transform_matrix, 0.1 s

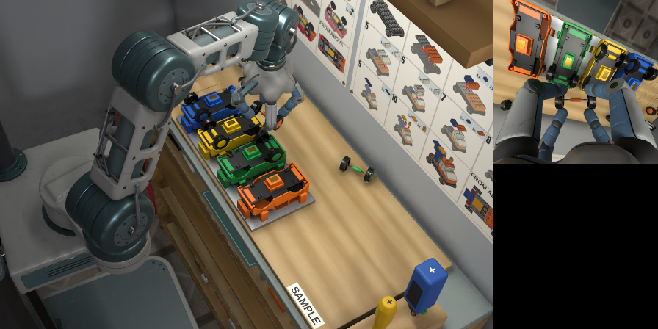R 481 20 162, 3 11 -99, 33 94 11, 50, tips 0 -34 157, 34 0 157, 0 35 157, -35 0 157. Base. Camera 51 -813 1135, 26 57 -78, 91 -42 0
matrix: -0.943 0.332 0.027 0.481 0.333 0.937 0.108 0.020 0.011 0.111 -0.994 0.162; gripper: 0.050; thumb: 0.000 -0.034 0.157; index: 0.034 0.000 0.157; middle: 0.000 0.035 0.157; ring: -0.035 0.000 0.157
base: 0.000 0.000 0.000

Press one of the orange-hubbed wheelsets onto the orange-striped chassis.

matrix: -0.874 0.486 0.007 0.481 0.485 0.873 0.054 -0.038 0.020 0.050 -0.999 0.161; gripper: 0.035; thumb: 0.000 -0.030 0.156; index: 0.030 0.000 0.156; middle: 0.000 0.030 0.155; ring: -0.029 0.000 0.156
